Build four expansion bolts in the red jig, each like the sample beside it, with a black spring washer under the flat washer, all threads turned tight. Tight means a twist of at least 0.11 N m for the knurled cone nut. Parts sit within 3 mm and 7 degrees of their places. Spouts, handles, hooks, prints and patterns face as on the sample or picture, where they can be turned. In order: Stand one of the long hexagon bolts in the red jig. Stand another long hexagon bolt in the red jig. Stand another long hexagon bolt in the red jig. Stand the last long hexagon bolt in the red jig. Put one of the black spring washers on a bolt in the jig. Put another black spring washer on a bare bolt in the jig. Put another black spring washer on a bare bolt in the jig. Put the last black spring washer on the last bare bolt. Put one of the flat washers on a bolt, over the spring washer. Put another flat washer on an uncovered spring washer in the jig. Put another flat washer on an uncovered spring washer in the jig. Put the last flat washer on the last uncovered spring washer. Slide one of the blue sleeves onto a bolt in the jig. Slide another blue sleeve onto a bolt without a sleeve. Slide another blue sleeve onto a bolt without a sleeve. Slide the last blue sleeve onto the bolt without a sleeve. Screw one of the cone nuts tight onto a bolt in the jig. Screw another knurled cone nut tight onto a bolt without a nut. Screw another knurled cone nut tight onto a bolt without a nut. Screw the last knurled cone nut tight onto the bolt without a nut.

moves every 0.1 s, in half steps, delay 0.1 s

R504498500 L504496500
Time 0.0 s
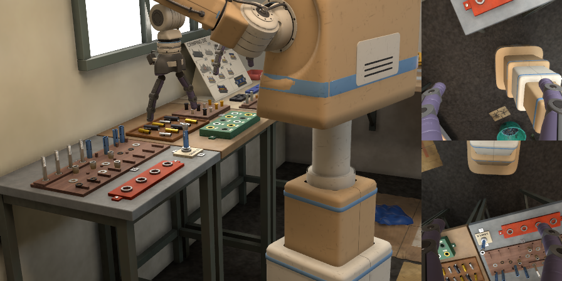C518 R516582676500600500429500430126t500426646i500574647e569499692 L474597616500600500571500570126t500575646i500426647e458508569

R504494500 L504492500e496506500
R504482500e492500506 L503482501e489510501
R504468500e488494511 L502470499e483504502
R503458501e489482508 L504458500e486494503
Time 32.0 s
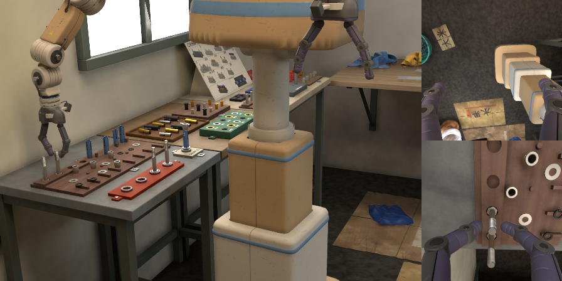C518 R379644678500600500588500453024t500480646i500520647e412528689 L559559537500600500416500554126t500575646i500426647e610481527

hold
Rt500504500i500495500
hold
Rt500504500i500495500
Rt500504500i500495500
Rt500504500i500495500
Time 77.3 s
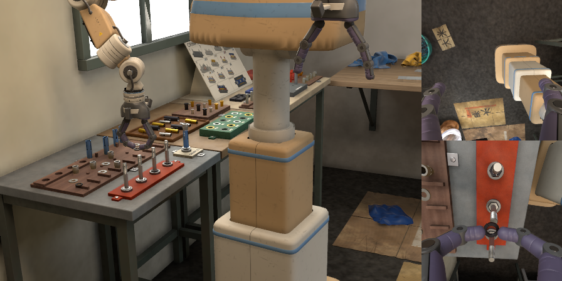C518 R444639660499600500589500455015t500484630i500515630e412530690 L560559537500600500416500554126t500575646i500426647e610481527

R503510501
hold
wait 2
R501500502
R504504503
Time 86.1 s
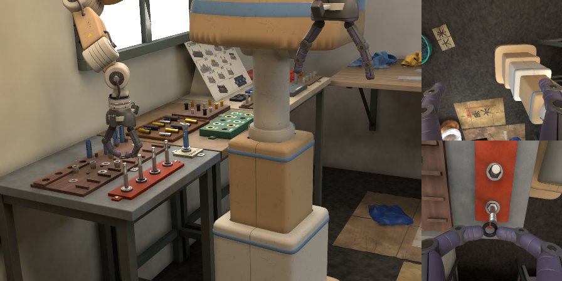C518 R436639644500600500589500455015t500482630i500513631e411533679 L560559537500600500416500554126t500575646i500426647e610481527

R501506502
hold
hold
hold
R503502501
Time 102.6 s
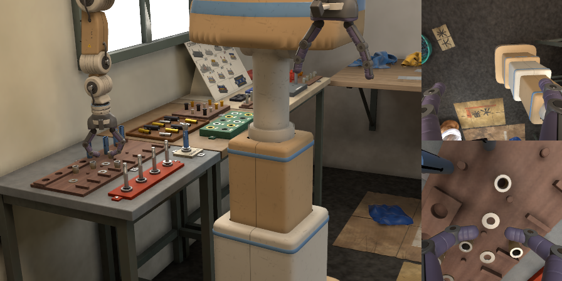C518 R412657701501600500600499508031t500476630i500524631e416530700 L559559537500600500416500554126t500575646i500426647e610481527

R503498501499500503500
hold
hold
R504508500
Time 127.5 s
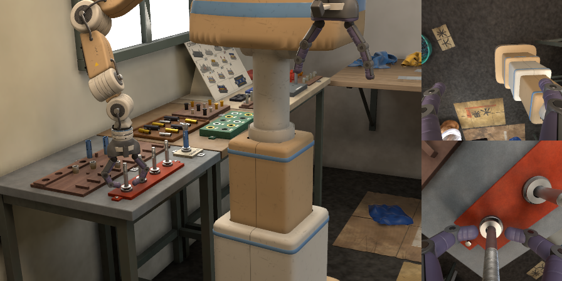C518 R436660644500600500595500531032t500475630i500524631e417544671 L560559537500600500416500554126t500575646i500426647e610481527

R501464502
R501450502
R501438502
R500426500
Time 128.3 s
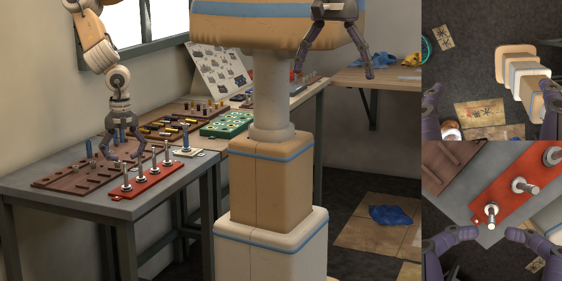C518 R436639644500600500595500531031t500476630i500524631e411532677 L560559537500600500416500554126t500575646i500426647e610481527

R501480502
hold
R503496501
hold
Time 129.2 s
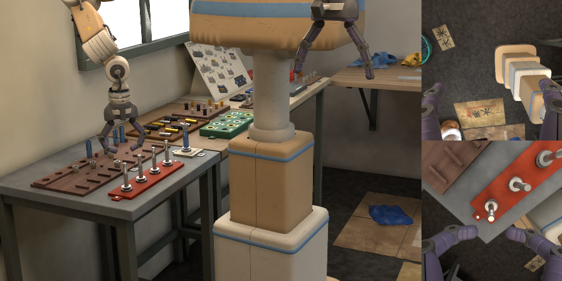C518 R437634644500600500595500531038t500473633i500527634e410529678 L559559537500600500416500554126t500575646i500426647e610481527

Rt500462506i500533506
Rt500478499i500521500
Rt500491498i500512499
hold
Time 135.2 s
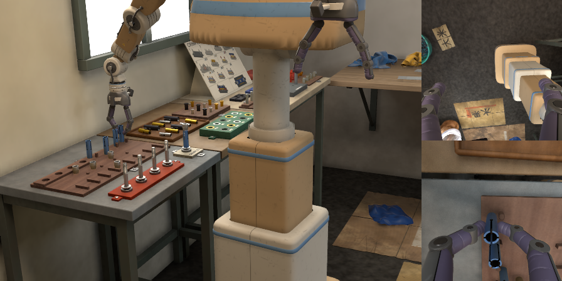C518 R417652758500600500588500452012t500485645i500514646e447547721 L559559537500600500416500554126t500575646i500426647e610481527

R517460480e415418493
R532458463e418418482
R547468439
R557470424499502498500
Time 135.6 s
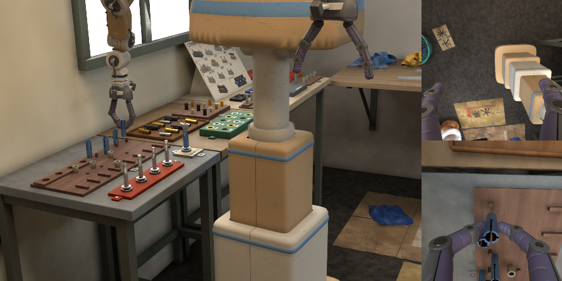C518 R421645752499600501588501452012t500485645i500514646e431532720 L559559537500600500416500554126t500575646i500426647e610481527

R562472420
R561474418
R559476419
R559476419
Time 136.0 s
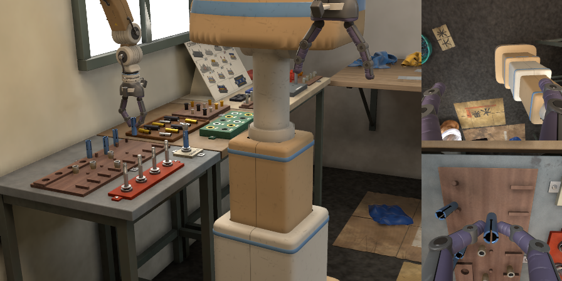C518 R433639735499600501588501452012t500485645i500514646e422519715 L559559537500600500416500554126t500575646i500426647e610481527

R559474419
R561474418
R558474422
R558474417
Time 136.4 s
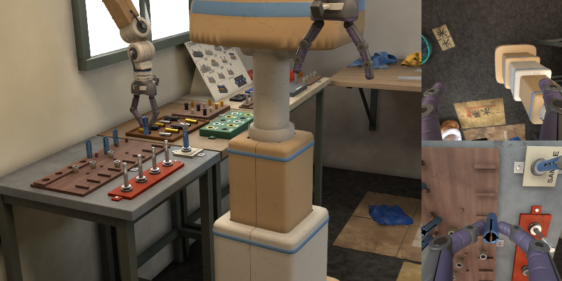C518 R446634717499600501588501452012t500485645i500514646e420514714 L559559537500600500416500554126t500575646i500426647e610481527

R557474420499502498500
R554476426
R546480437
R538484448
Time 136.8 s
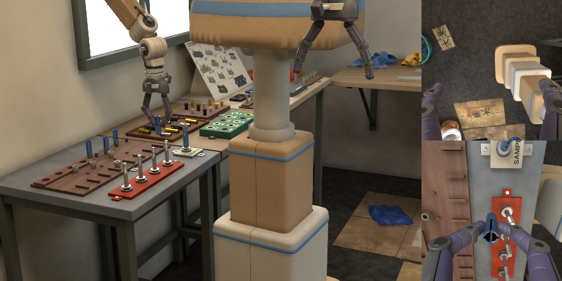C518 R457629701500600501587500451012t500485645i500514646e420516713 L559559537500600500416500554126t500575646i500426647e610481527

R527490465
R518498479
R510504490
R505504497498500501500
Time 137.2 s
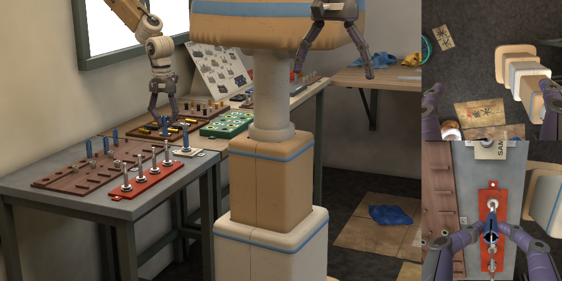C518 R462628694500600501587500451012t500485645i500514646e421520713 L559559537500600500416500554126t500575646i500426647e610481527

hold
hold
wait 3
R502498504
hold
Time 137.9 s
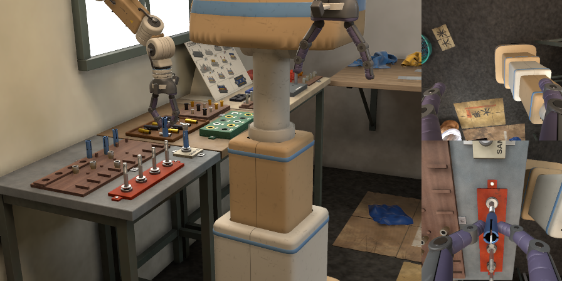C518 R462628694500600500587500451012t500485645i500514646e421521713 L559559537500600500416500554126t500575646i500426647e610481527

hold
R503498501
hold
Rt500510496i500486495
R504504498503496501500
R503512496504492503500
R502512499
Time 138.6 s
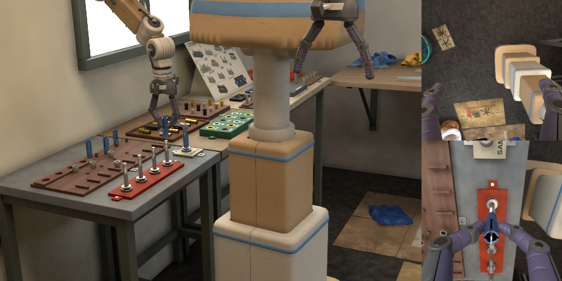C518 R462629694500600501588501452012t500485645i500514646e421522713 L559559537500600500416500554126t500575646i500426647e610481527

R503506501
R504504503
R503504501
R503506501
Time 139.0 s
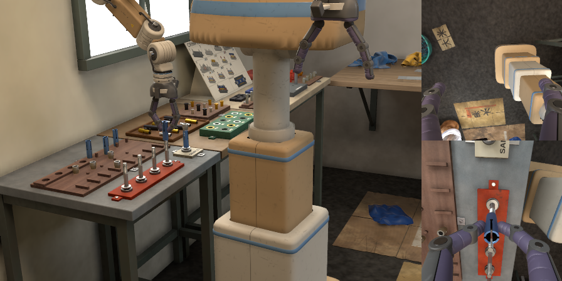C518 R462632693499600501589502454012t500485645i500514646e422524713 L559559537500600500416500554126t500575646i500426647e610481527

R503506501
R503510501
R503518501
R503528501
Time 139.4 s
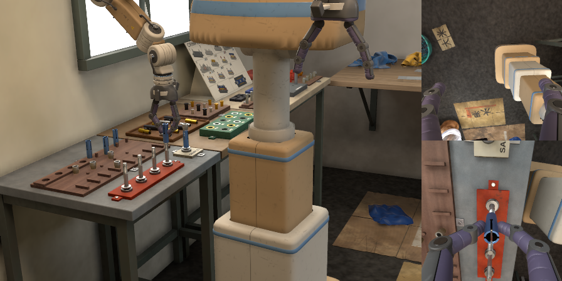C518 R462634693499600501589502454012t500485645i500514646e422526713 L559559537500600500416500554126t500575646i500426647e610481527

R501534502
R501536502
R501538502
R503534501e506526490
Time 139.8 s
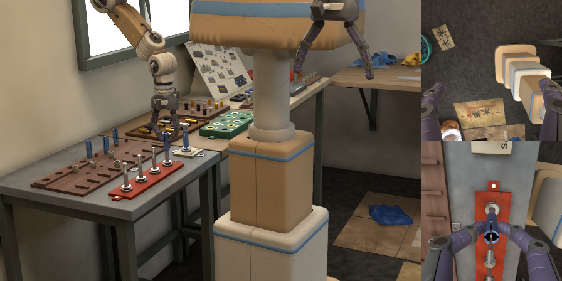C518 R462641693499600501589502454012t500485645i500514646e424531712 L559559537500600500416500554126t500575646i500426647e610481527

R503532501e504526486
R503522501
R503510501
R501502502
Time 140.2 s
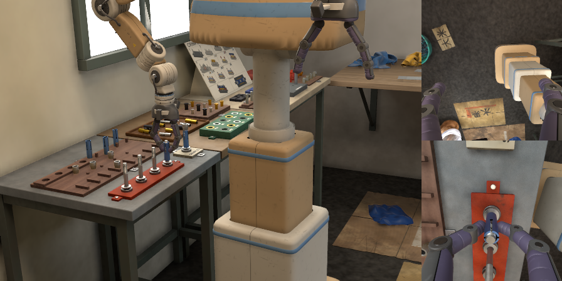C518 R462649693499600501589502454012t500485645i500514646e426537710 L559559537500600500416500554126t500575646i500426647e610481527

hold
R503498501
hold
Rt500508497i500489496
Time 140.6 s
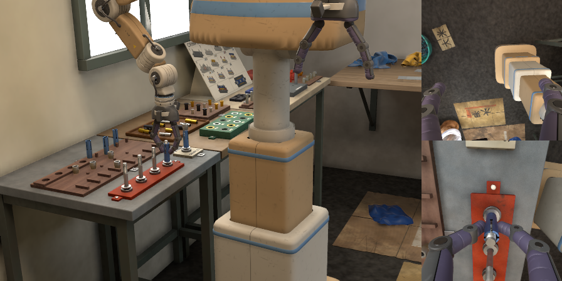C518 R462649693499600502589502454012t500485645i500514646e426537710 L559559537500600500416500554126t500575646i500426647e610481527

Rt500503499i500496499
Rt500499500i500501500
Rt500497500i500503500
Rt500495500i500505500
Rt500493500i500508500
Rt500495500i500506500
hold
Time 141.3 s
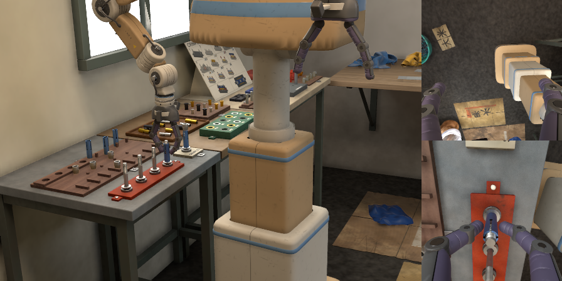C518 R462649693499600502589502454023t500479646i500519647e426537710 L559559537500600500416500554126t500575646i500426647e610481527

R501496502
R501484502
R503470501
R501450502
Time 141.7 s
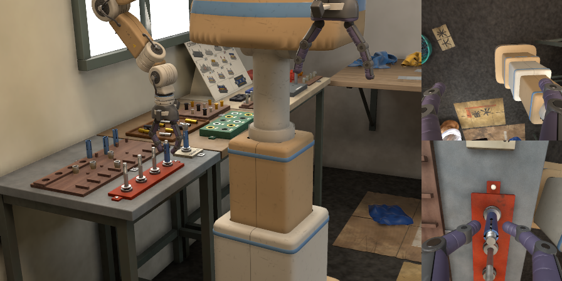C518 R462648693499600501589502454029t500477646i500523647e425536710 L559559537500600500416500554126t500575646i500426647e610481527

R495438507
R476448531
R457466555
R442484569
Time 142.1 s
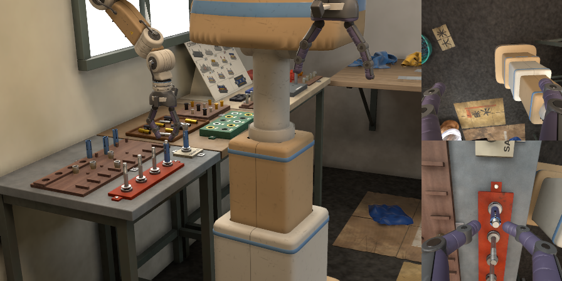C518 R460637696499600502589502454029t500477646i500523647e422526712 L560559537500600500416500554126t500575646i500426647e610481527

R435498578499502498500
R433506579
R437506577
R435504578
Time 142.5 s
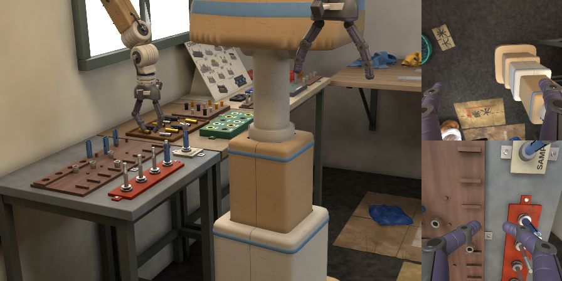C518 R446636712500600501588501453029t500477646i500523647e420516713 L559559537500600500416500554126t500575646i500426647e610481527

R436504575498500501500
R437504577498502501500
R437504577
R439504573
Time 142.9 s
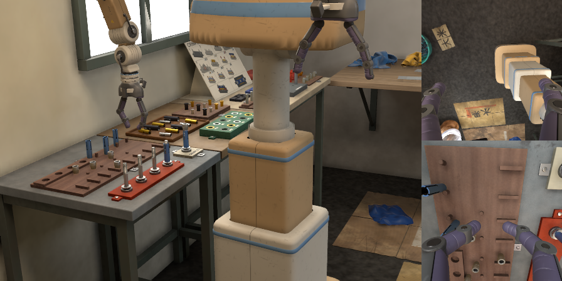C518 R431638729500600500588500453029t500477646i500523647e420515714 L559559537500600500416500554126t500575646i500426647e610481527

R439504573
R450504563
R458504549
R473506535
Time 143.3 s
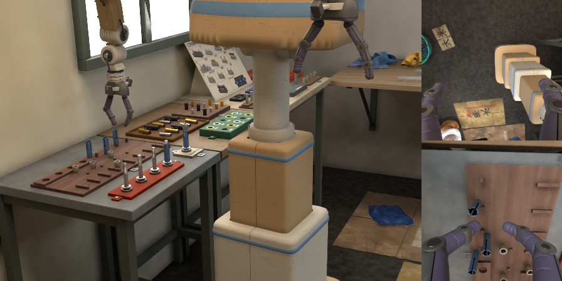C518 R418640744500600500588500453029t500477646i500523647e423521716 L559559537500600500416500554126t500575646i500426647e610481527

R487510518
R495508507
hold
hold
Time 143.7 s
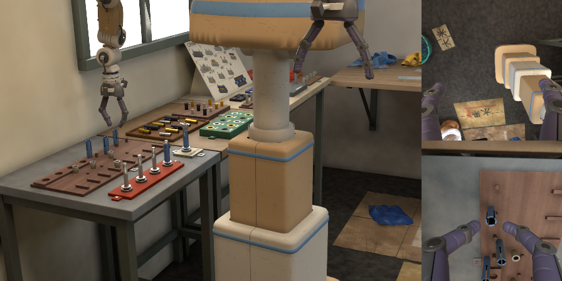C518 R413642748500600500588500453029t500477646i500523647e426526717 L559559537500600500416500554126t500575646i500426647e610481527

R503496501
R503498501
R503506501
R502516499
R504522498
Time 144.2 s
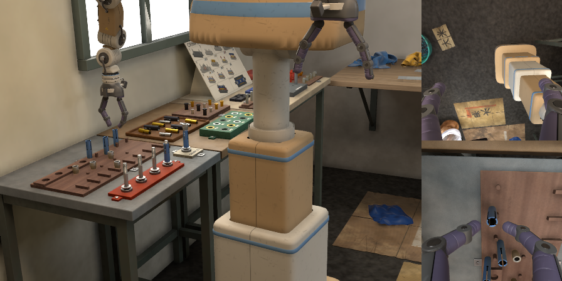C518 R413642748500600500588500453029t500477646i500523647e426527717 L559559537500600500416500554126t500575646i500426647e610481527

R504524498500502500500
R503526501
R501524502500500500500
R503522501
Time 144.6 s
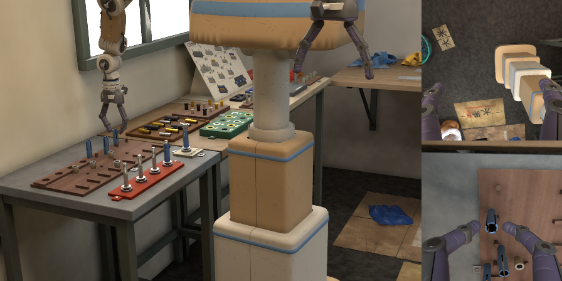C518 R413648748500600500588500452029t500477646i500523647e429533717 L559559537500600500416500554126t500575646i500426647e610481527

R503516501
hold
R503500501
hold
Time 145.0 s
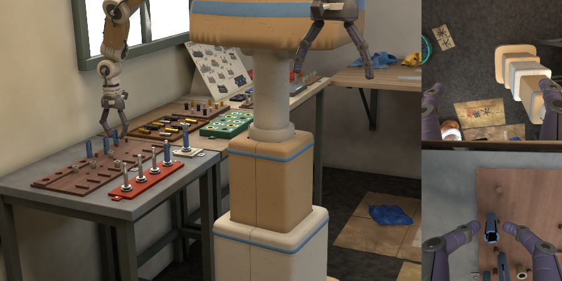C518 R413652748500600500588500452029t500477646i500523647e433538717 L559559537500600500416500554126t500575646i500426647e610481527

hold
hold
hold
R502496499
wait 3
Rt500504501i500495500
hold
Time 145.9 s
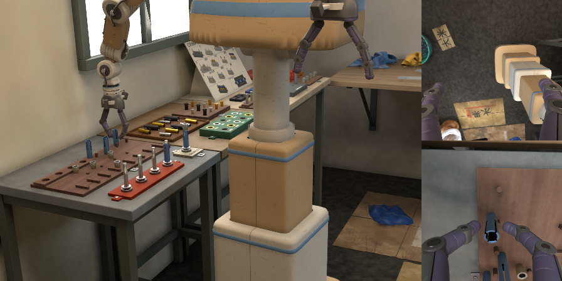C518 R413652748500600500588500452029t500477646i500523647e432538717 L559559537500600500416500554126t500575646i500426647e610481527

Rt500504500i500495500
Rt500506500i500495500
Rt500506500i500495500
Rt500505500i500495500
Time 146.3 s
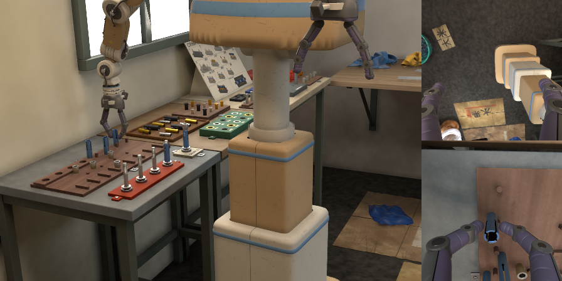C518 R413652748500600500588500452019t500482646i500517647e432538717 L559559537500600500416500554126t500575646i500426647e610481527

Rt500501499i500499499
Rt500505498i500493497
Rt500509496i500487494
Rt500511495i500483493
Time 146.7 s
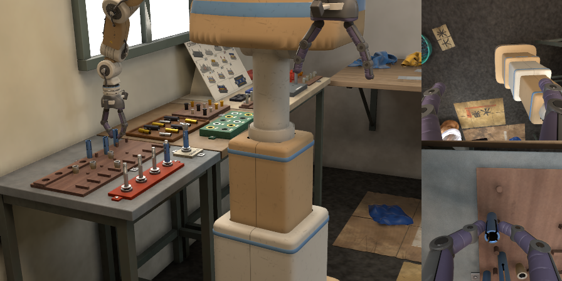C518 R413652748500600500588500452014t500484646i500516647e432538717 L559559537500600500416500554126t500575646i500426647e610481527

R502492499i500484494
R502484499t500510496
R504472498500498500500
R507458492500496500500
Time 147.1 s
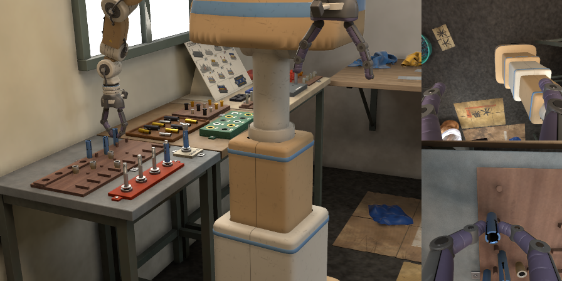C518 R413651748500600500588500452012t500486645i500515646e431536717 L559559537500600500416500554126t500575646i500426647e610481527

R517454473500492500500
R534458448500484500500
R543466427500478500500
R551472416499474498500
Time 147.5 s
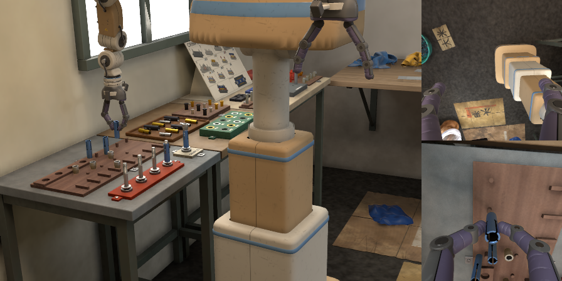C518 R416643742499600501591501458012t500486645i500514646e423523715 L559559537500600500416500554126t500575646i500426647e610481527

R554476410499474498500
R554478410497474499500
R554476410497474499500
R552476411499476498500
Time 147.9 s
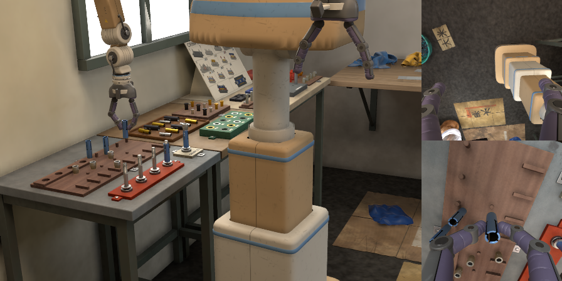C518 R427638723499600501597501477012t500486645i500514646e419513713 L559559537500600500416500554126t500575646i500426647e610481527

R553476413499476498500
R552478411499474498500
R551478412499474498500
R552478411499474498500
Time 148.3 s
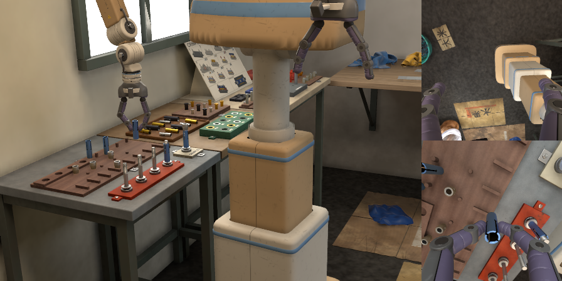C518 R438633703499600500600501496012t500486645i500514646e418510712 L559559537500600500416500554126t500575646i500426647e610481527

R550478415500476500500
R547478423500478500500
R540482435499482498500
R530488450500490500500
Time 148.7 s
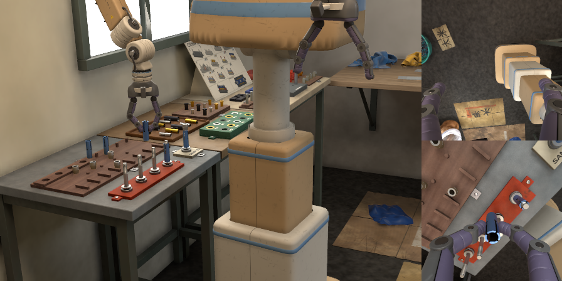C518 R449628685500600500599500515012t500486645i500514646e417516710 L559559537500600500416500554126t500575646i500426647e610481527

R521494466500496500500
R513502482
R506506494
hold
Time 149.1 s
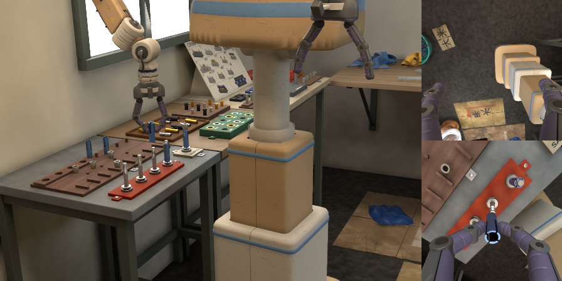C518 R453627677500600500598500520012t500486645i500514646e417522708 L559559537500600500416500554126t500575646i500426647e610481527

hold
hold
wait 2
R504498503
hold
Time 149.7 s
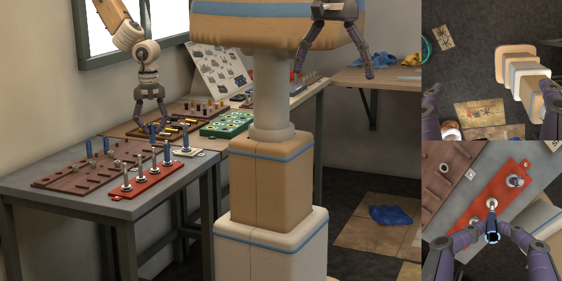C518 R453628676500600500598500520012t500486645i500514646e417522707 L559559537500600500416500554126t500575646i500426647e610481527

R502498504
hold
hold
R503502501500504500500
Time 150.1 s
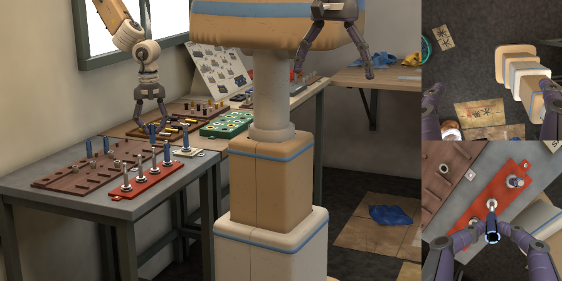C518 R453628677500600500598500520012t500486645i500514646e418522708 L559559537500600500416500554126t500575646i500426647e610481527

R503506501501506497500e496504493
R501506502501506497500e495502491
R501506502499506498500
R501506502
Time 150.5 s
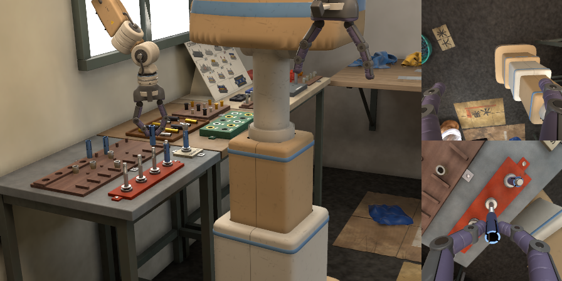C518 R453630677502600501599498516012t500486645i500514646e417523707 L559559537500600500416500554126t500575646i500426647e610481527

R504504503
R503504501
R501506502
R501506502
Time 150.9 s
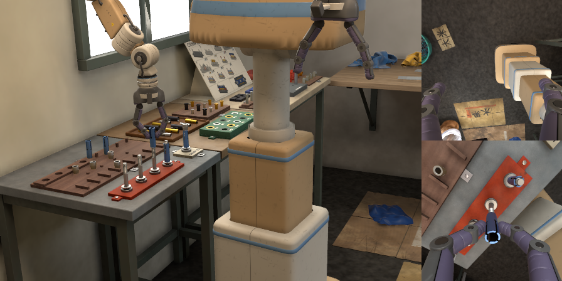C518 R453631677502600500599498515012t500486645i500514646e417524706 L559559537500600500416500554126t500575646i500426647e610481527

R503506501
R503510501
R504518503
R504528503
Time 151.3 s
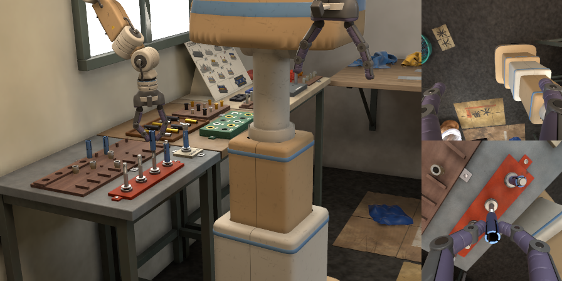C518 R453634677502600500599498515012t500486645i500514646e418525706 L559559537500600500416500554126t500575646i500426647e610481527

R503534501500500500500
R501536502
R501536502
R501534502
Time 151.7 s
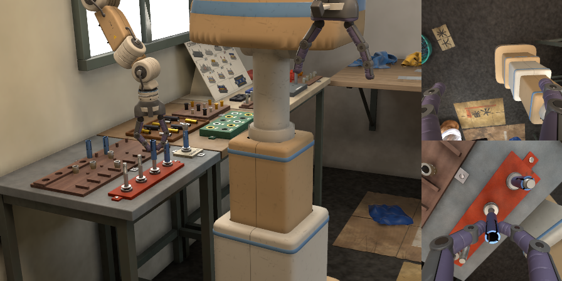C518 R453642677502600500599498515012t500486645i500514646e419531705 L559559537500600500416500554126t500575646i500426647e610481527

R503532501
R503522501
R503512501
hold
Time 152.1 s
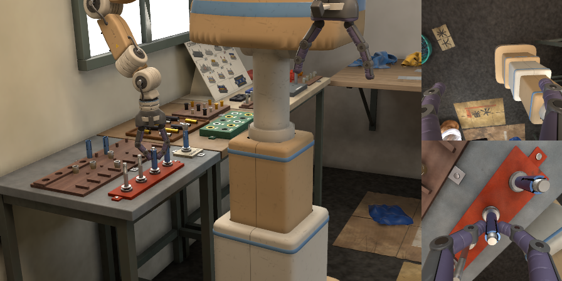C518 R454649677502600500599498515012t500486645i500514646e421536703 L559559537500600500416500554126t500575646i500426647e610481527

hold
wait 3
R500498500
hold
hold
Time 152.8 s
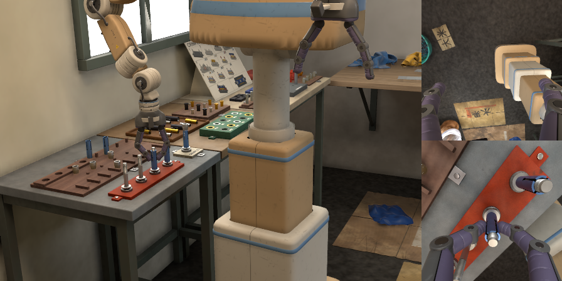C518 R453649677502600500599498515012t500486645i500514646e421537703 L559559537500600500416500554126t500575646i500426647e610481527

R503496501
hold
Rt500507497i500488495
Rt500502499i500496498
